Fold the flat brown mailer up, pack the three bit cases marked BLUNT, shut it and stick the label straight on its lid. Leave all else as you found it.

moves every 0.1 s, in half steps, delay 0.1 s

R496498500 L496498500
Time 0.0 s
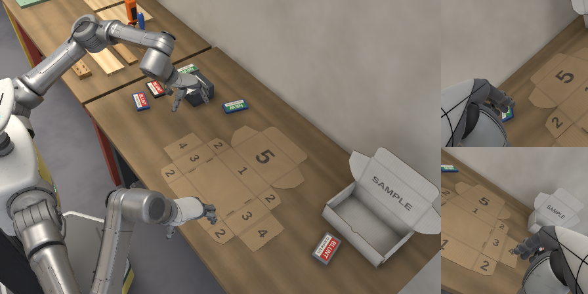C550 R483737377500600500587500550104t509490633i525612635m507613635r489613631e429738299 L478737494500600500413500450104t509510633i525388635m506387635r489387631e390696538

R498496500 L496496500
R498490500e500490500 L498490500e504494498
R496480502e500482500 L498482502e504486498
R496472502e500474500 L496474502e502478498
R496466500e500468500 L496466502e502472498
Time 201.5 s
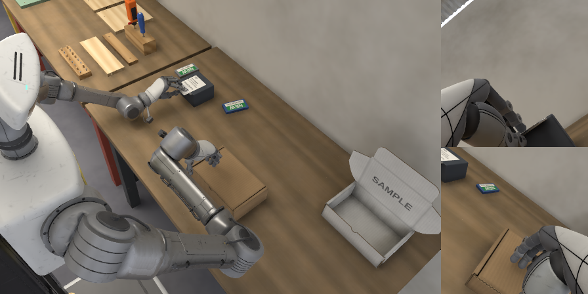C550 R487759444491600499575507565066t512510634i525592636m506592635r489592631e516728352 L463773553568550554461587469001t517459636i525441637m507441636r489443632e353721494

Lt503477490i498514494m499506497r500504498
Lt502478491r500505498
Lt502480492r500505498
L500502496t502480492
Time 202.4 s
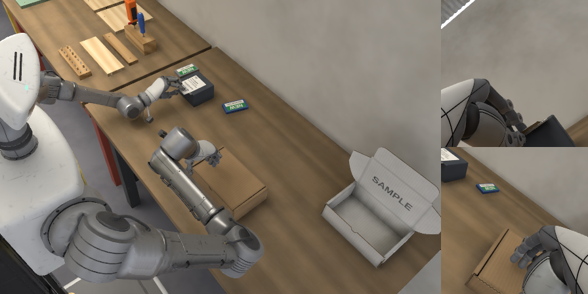C550 R487759444491600499575507565066t512510634i525592636m506592635r489592631e516728352 L463772553568549554461587469000t518456634i527443636m506442635r489444632e353721494

L498476494t501480492i496513495
L496472494t501480492
L491462489t501481492r500504498
L487450487t501482492i496513494
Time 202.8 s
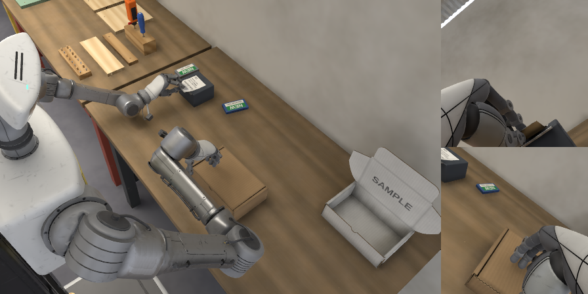C550 R488759444491600499575507565066t512510634i525592636m506592635r489592631e516728352 L463768553568550554461587469000t518454634i526444636m506442635r489447631e350719495

L485446485t501482492m500506497r500501500
L485444485t501482493
L483434483t500482493
L481424483t500483493
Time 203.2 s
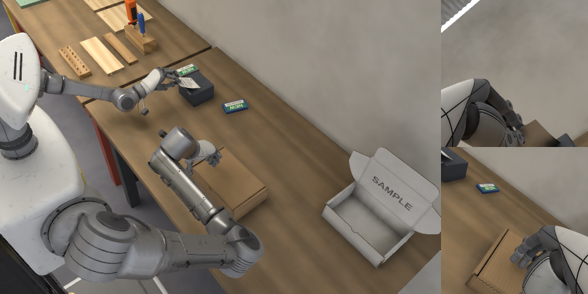C550 R487759444491600499575507565066t512510634i525592636m506592635r489592631e516728352 L460758550568550554461586469000t518454633i525444636m506442635r489449630e342714496

L479416483t500483493r500501500e461452509
Re506494502 L481420483t500483493
L489448487t500483493i497512495
Lt500483493
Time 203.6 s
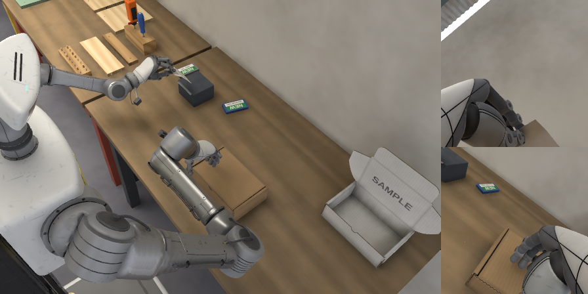C550 R487759444491600499575507565066t512510634i525592636m506592635r489592631e516728352 L455741547568550553461586468000t518454634i525444636m506442635r489450630e333704497

Lt500483493
Lt500483493
R502498496500498500500t500502500i500499500m500498500r500498500 L503498490t500483493
R515496491502484502500t501506500i500495500m500495500r500495500 L521498455t499483493
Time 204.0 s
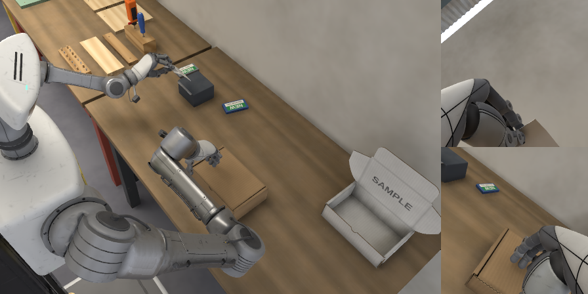C550 R488759444491600499575507565066t512510634i525592636m506592635r489592631e516727352 L455739547568550553461587469000t518454634i525443636m506442635r489450630e332703497

R529496486504470502500t501509500i500492500m500492500r500491500 L539500418t499483493
R537496482504464502500t502511500i500490500m500490500r500490500 L551502399t499483493
R539494483504464504500t502511500i500489500m500489500r500489500 L553502397500498500500t499483493e533560480
R539494487504462504500t501509500i500489500m500490500r500495500 L551502399t499483493e539560481
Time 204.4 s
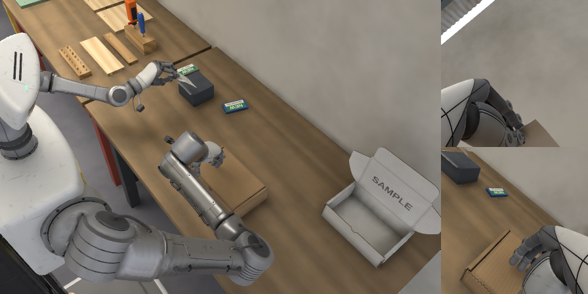C550 R493759442491600498562507578050t513518634i525584636m506584635r489584631e522723344 L462740533568550554461587469000t518454634i525443636m506442635r489450630e335712494

R537496486502462502500t500504499i500496499m500499499r500495500 L551502399t499483493e544562477
R537496484502464502500t500497500i500499500m500499500r499499500 L551502399t499483493e550564471
R539494485504464504500t500499500i500498500m500498500r499496500 L551500399t498483493e554564469
R539496485504462504500t500502501 L549502399500500500500t498483493e558562466
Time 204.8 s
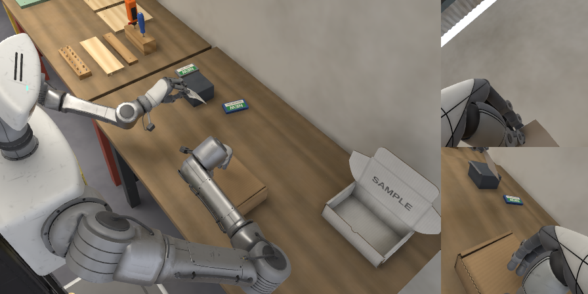C550 R501758439489599497538507592035t515525633i525576635m506577635r489577631e530715334 L473741511567550554461586468000t518454634i525443636m506442635r489450630e344725488

R537496484504462504500r500498500 L549502397500498500500t498483493e565562460
R537494484504464504500t500505499i500496499m500499500 L551502399t498483493e569558456
R537496484502464504500t501515496i499491498m500495499 L551504401t498483493e571556453
R537496484502464502500t500501500i500501500m500500501 L549504401500500500500t498483493e572552449
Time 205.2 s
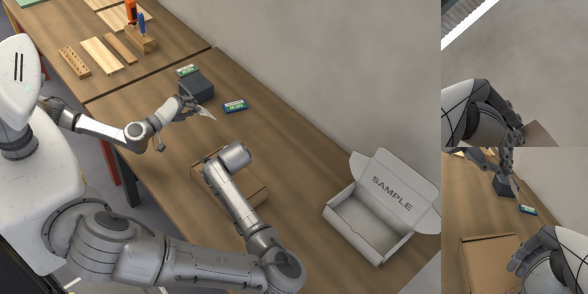C550 R509758436488599496511506599030t515527634i525573635m506574635r488574631e535705327 L484741490567550555462586468000t518454634i525443636m506442635r489450630e357738480

R537494486502464502500t499497501m500501500 L549504401500498500500t498483493e574548445
R537494486502464504500 L549504399t498484493e574544441
R535496484502462504500m500501500 L549506399t497484493e574538437
R535496484504462502500 L549506401500500500500t497484493e572532435
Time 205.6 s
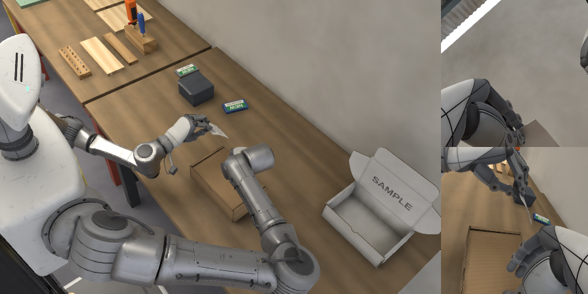C550 R518757433487599493480504598029t515529634i525573635m506574635r488574631e540692325 L496743466566550556462586467000t518454634i525443636m506442635r489450630e376751464

R535494486504464502500 L548506403t497484494e573526433
R535494488502464502500 L548508403500500500500t497484494e571522430
R535496486500462502500 L544510409t497484494e566514434
R533496486502462504500 L528506444t497483494
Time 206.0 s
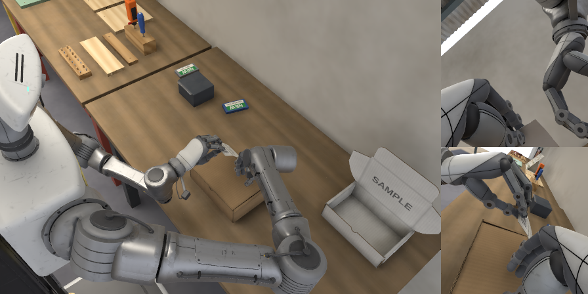C550 R525757430488599492457502590029t515528634i525574635m506574635r488574631e541688327 L505744447565550557462587467000t518454634i525444636m506442635r489450630e387756452

R529494490502464504500 L507500480t497484493
R516496495502478502500 Lt497484493
R504496500500492500500 Lt496484493
Lt496484494
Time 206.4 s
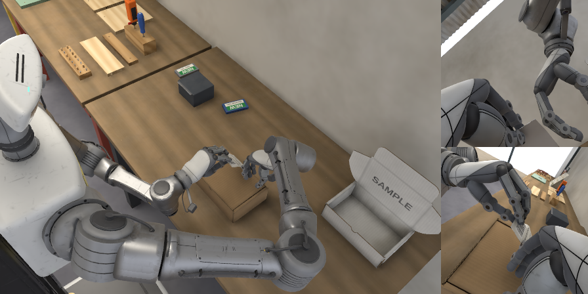C550 R532756428487599491437499578029t515528634i525574635m506574635r488574631e541688331 L509745439565550557462586467000t518454634i525443636m506442635r489450630e392756447

Lt496484494
Lt496484494
Lt496484493
R496498500 Lt496484493
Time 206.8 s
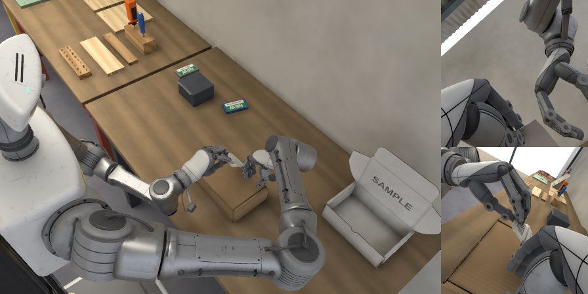C550 R532756428487599491437499577029t515528634i525574635m506574635r488574631e541688331 L509745440565550556462586467000t518454634i525444636m506442635r489450630e391756447

L496500504t496484493
Lt495484494
L496498502t495484494
Lt495484494
Lt495484494
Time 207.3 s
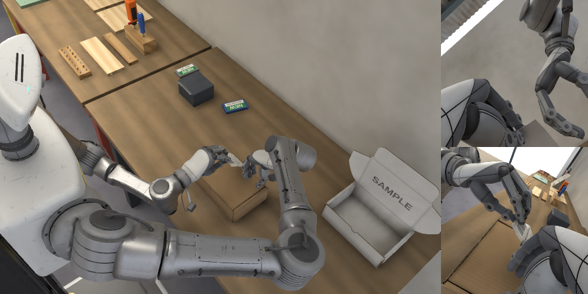C550 R532756428487599491437499577029t515528634i525574635m506574635r488574631e541688331 L509745440565550556462586467000t518455634i525444636m506442635r489450630e391756447

L498506502t495484494
L503532508t495484493
L505554510t495484493
L496550500t495484493
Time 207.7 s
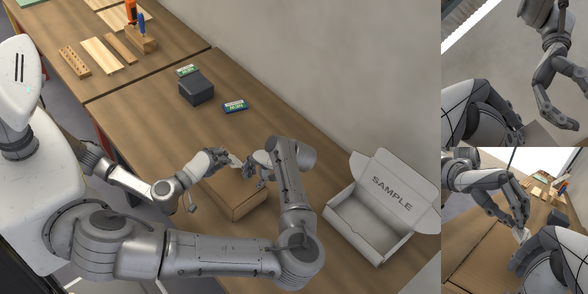C550 R532756428487599491437499577029t515528634i525574635m506574635r488574631e541688331 L509750441565550557462586467000t518455634i525444636m506442635r489450630e391756447

R493500508 L483536489t494484494
R476508534500500498500 L477530482t494484494m500506497
R460516561498500498500 L479530485t494484494
R453520575 L483528489t494484494e496502498
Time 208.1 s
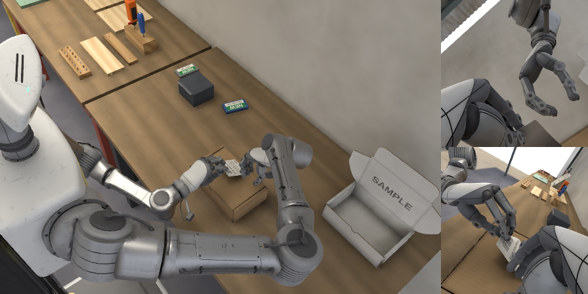C550 R529758432488599491437499577029t515528634i525574635m506574635r488574631e541689334 L507759439565550557462587467000t518455634i525444636m506442635r489450630e388757446

R453522575 L487528491t494484494
R460534561500500498500 L488528493t494484494
R469540544e478522553 L490524493t494484493
R483526521 Lt494484493
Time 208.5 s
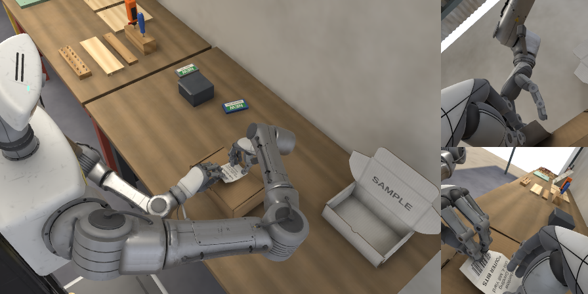C550 R520764447488599489437501577029t515528634i525574635m506574635r488574631e537694349 L504765437566550556462587467000t518455634i525444636m507442635r489450630e386758445

R492510505 L496502498t494484493
R496514496 L498498498t494484494
R496524494 Lt494484494
R496526496 Lt494484494
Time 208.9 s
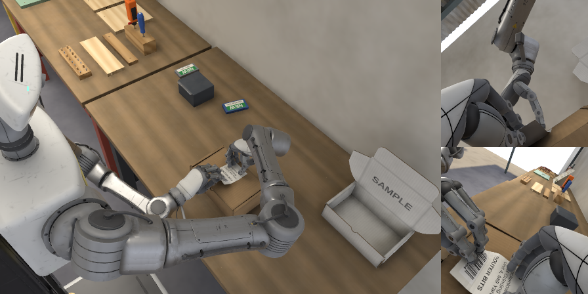C550 R519769449488599489437501577029t515528634i525574635m506574635r488574631e535696352 L504766437566550556462587467000t518455634i525444636m507442635r489450630e386758445

R498522498 Lt494484493
R500522496 Lt494484493
Rm500503503 Lt494484493
Rm500504503 L500500500t494484493
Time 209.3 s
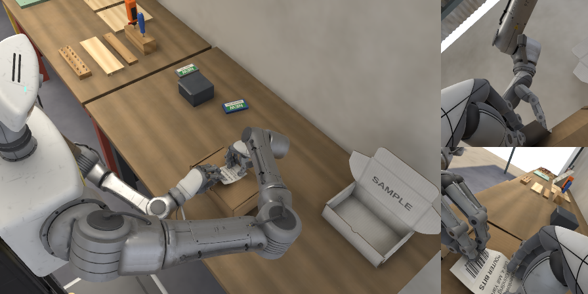C550 R518770449489599491437500577028t515528634i525574635m507571633r489573631e534698352 L504766437566550557462587467000t518455634i525444636m507442635r489450630e386758445

Rr500502501 Lt494484494
Rt500499501m500505504 Lt495489496i498508497m500504498
Lt499497499i500502499m500501499
Rm499505504r500502502 Lt500501500i500499500m500499500
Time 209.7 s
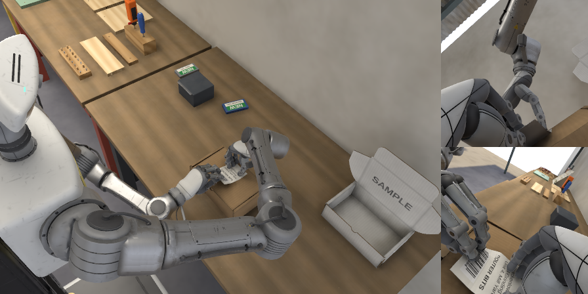C550 R519770449489599491437500577028t515529634i525574635m507572634r489573631e534698352 L504766437566550556462587467000t518455634i524443636m507442635r489450630e386758445

R500520496m499506504 Lr500499500
Rt500498500r500503501 Lt500501500i500499500m500499500r500498500
Rm499507504r500503501 Lt500501500i500499500m500498500
Rm499508505 Lt499503500i500497500m500496500r500496500
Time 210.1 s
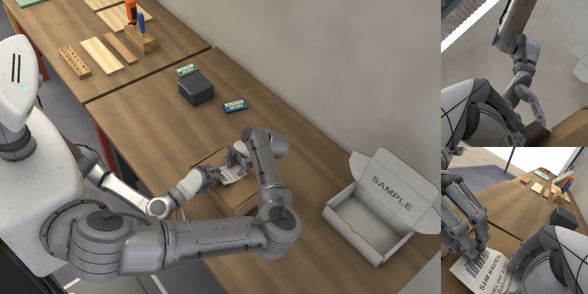C550 R519770449489599491437499577028t515528634i525574635m507571634r489573631e534698352 L504766437566550556462587467000t517457634i525442636m507441635r489449630e386758445

Rt500498500r500504501 Lt499508500i500492500m500493501r500491500
Rm499509505 Lt498511500i500491500m500493501r500485501
Lt498511500r500487501
Rm499510505 Lt499509500
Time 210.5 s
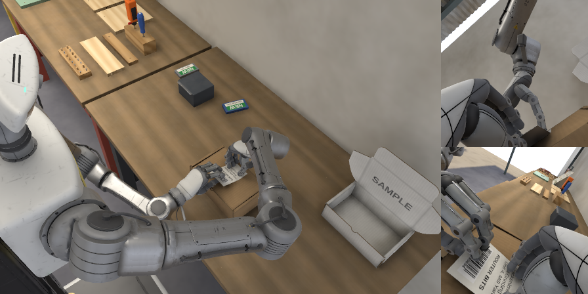C550 R519770449488599492437499577029t515528634i525574635m506571634r489574631e534698352 L504766437566550556462587467015t516466634i525434636m507434636r489437631e386758445

Rr500504501 Lr500497500
Rt500498501m499511506
Lt500501500
Rm499512506 Lt500499500
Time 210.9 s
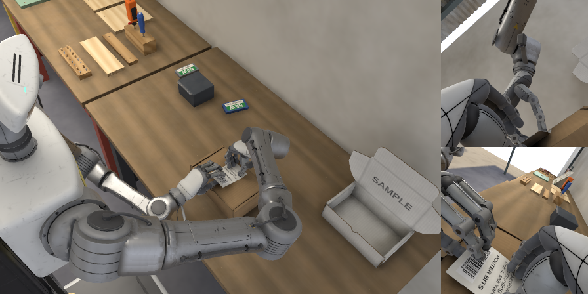C550 R519770449488599492437499577029t515528634i525574635m506571634r489575632e534698352 L504766437566550556462587467023t515472634i525432636m507433636r489432631e386758445

hold
Rm499513505 Lt500498500
Rm499514505 Lt500498500
Rm499514506r500501501 L494500498t500497500
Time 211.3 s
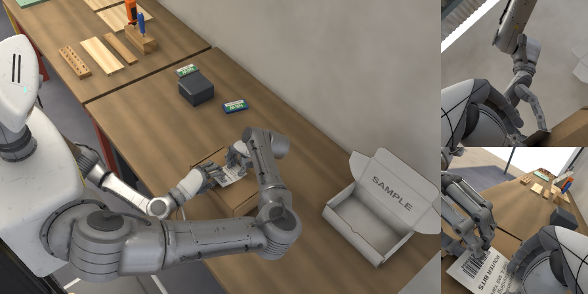C550 R519770449488599492437499577029t515528634i525574635m506572635r489576632e534698352 L504766437566550557462587467021t515470634i525432636m507433636r489432631e386758445

Rm499515506 L489500491
L483498487t500498500
L479496483
Rm499516506r499500500 L475496478500500500500
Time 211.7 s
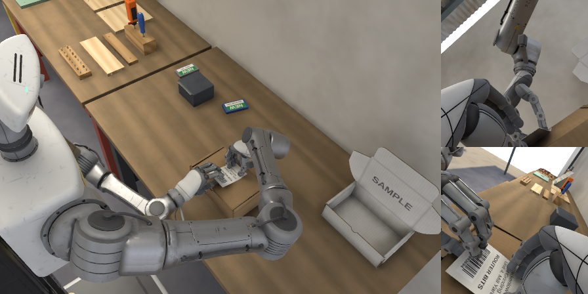C550 R519769449488599492436499577030t515527635i525574635m506572635r489576632e534698352 L502766436565550557462587467019t516467635i525432636m507433636r489432631e385758444

L479498483
Rt500501499r500499499 L483500487
Rm500515505 L483500487
L475500480
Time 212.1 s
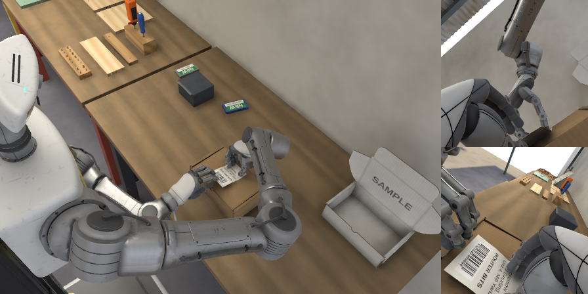C550 R519769449488599492437499577031t515527634i525574635m506574635r488575632e534698352 L497766431566550557462587467018t516467634i525432636m507433636r489432631e382759442

Rm501515506 L464498470
L468496474
L485498489
hold
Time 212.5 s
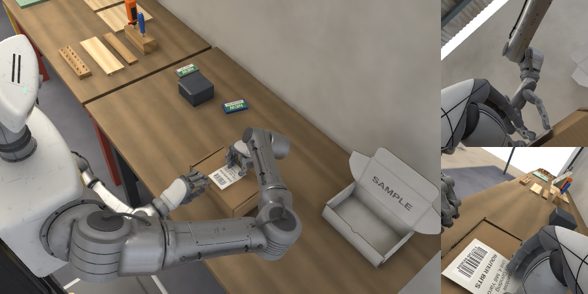C550 R519769449488599492437499577031t515527634i525574635m507574635r489575631e534698352 L491765426565550557462587467018t516467634i525432636m507433636r489432631e377760439

Rm500514506
hold
hold
hold
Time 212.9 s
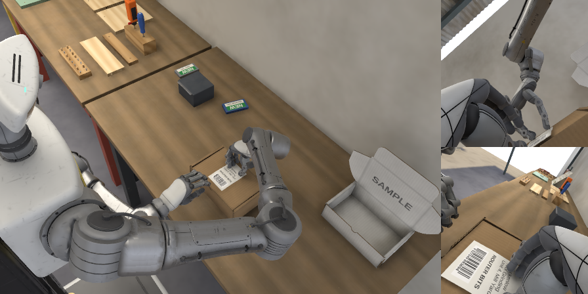C550 R519769449488599492437499577030t515527634i525574635m507574635r489575631e534698352 L491766426565550557462587467018t516467634i525432636m507433636r489432631e377760439

L502500500
hold
hold
R496520494m499514506 L494496504
R496504496 L465472512e473496520
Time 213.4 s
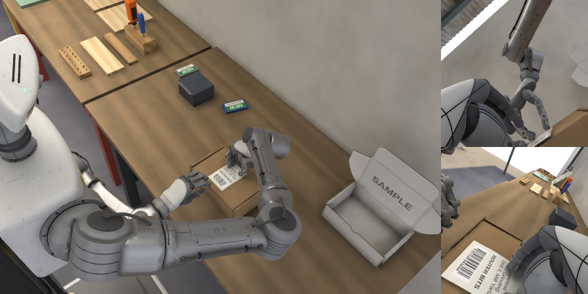C550 R519769449488599492437499577030t515527634i525574635m507574635r489575631e534698352 L492766426565550557462587467018t516467634i525432636m507433636r489432631e377760439

R493488491 L435444520e446492533
R472486476 L420432523e434490532
R454492461m500507501 L420434521e436488528
R464506466m501496498 L447456511
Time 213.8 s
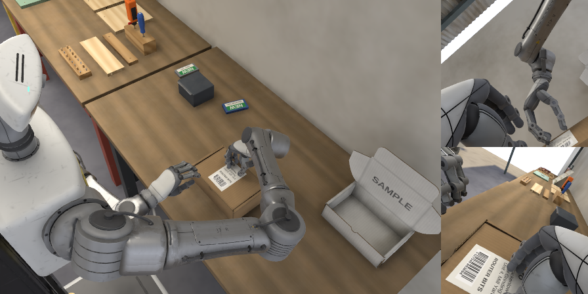C550 R517768447488599490437500577037t515527634i525574635m506586641r489575631e536697349 L481756430565551556462586467018t516467634i525432636m507433636r489432631e367759444

R483520483m501490496
R496524496m501489496
R500526496m500489496
R502524494m499489497
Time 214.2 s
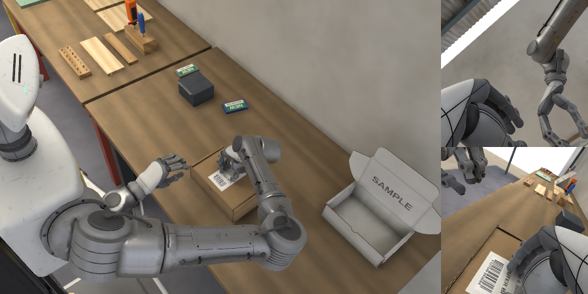C550 R512769443488599491437499577034t515527634i525574635m507582637r489575631e536698346 L474751432565550557462587467018t516467634i525432636m507433636r489432631e362758447

R505518490m499489498
R505498490m499491500
R499480490t500505499i500496499m500502501
R475478478t501514497i499492498m500502500r500498500e509482487
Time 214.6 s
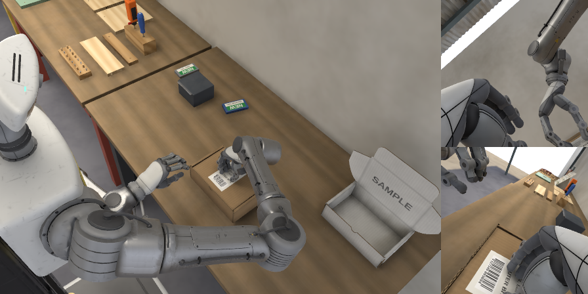C550 R512769442488599491437500577028t515528634i525574635m506569634r489575631e536698344 L474751432565550557462587467018t516467634i525432636m507433636r489432631e362758447

R456488465t500499500i500501500m500504501e510486473
R462506469t499495501e503502480
R481520485
R494524496
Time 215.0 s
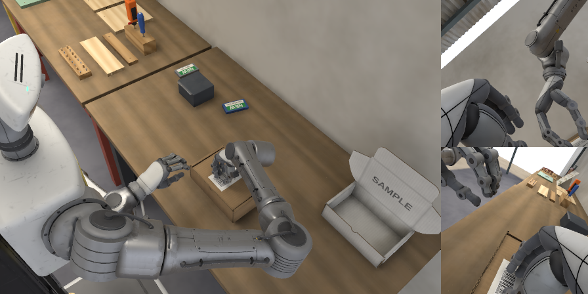C550 R506768437489599490437501577026t515531633i525572635m506573635r489574631e538696340 L474751431565550557462587467018t516467634i525432636m507433636r489432631e362758447

R500522500 L500500502
R500518498
R502512496m500502502
R502496496m500503503r499502502
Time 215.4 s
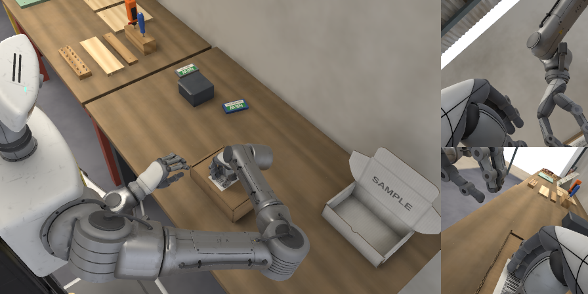C550 R505770437488599491437500577029t515528634i525574635m507572633r489573630e537698340 L474751432565550557462587467018t516467634i525432636m507433636r489432631e362758447

R506476494
R531456480r500501501
R561446462
R578446449m500499499r500500499
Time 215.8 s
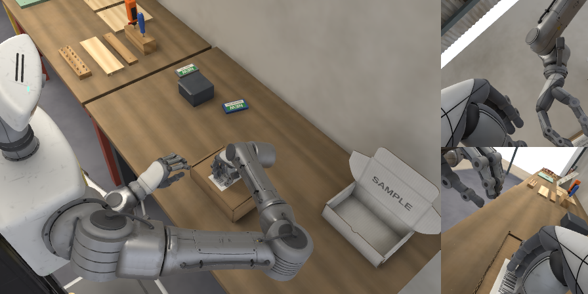C550 R509766435488599490437500577031t515528634i525574635m507575636r488575632e539695338 L475751432565550557462586467018t516467634i525432636m507433636r489432631e362758447

R582448449
R579450453e512458465
R575452457
R546468473
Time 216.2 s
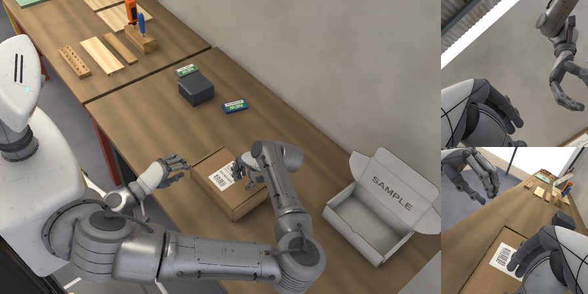C550 R526755425488599490437500577030t515527634i525574635m507574635r488575631e542687327 L474751432565550557462587467018t516467634i525432636m507433636r489432631e362758447

R513490491
R498498500
hold
hold
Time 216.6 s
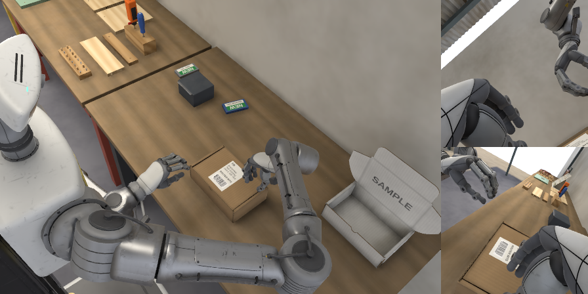C550 R532751421488599490437500577030t515527634i525574635m507574635r488575631e542684324 L474751432565550557462587467018t516467634i525432636m507433636r489432631e362758447

hold
hold
L496498498
hold
hold
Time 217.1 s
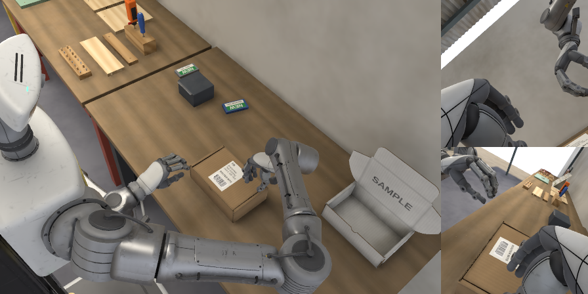C550 R532751421488599490437501577030t515527634i525574635m507574635r488575631e542684325 L474751431565550557462587467018t516467634i525432636m507433636r489432631e362758447

hold
hold
hold
hold
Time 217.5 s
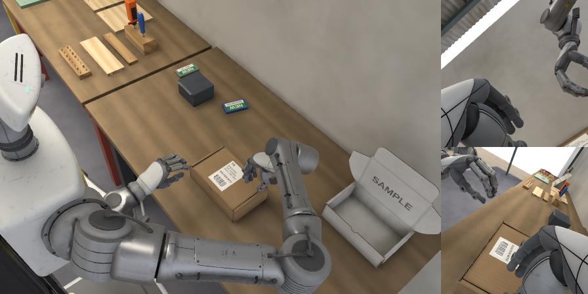C550 R532751421488599490437501577030t515527634i525574635m507574635r488575631e542684325 L474751431565550557462587467018t516467634i525432636m507433636r489432631e362758447

hold
hold
hold
hold
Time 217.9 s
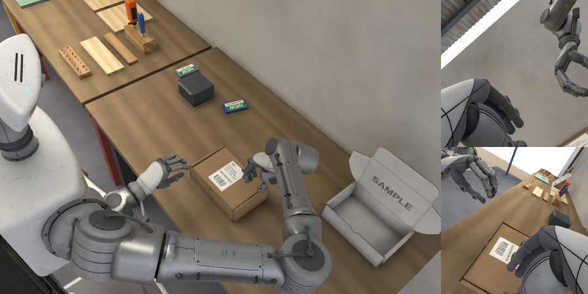C550 R532751421488599490437501577030t515527634i525574635m507574635r488575631e542684325 L474751431565550557462587467018t516467634i525432636m507433636r489432631e362758447

done
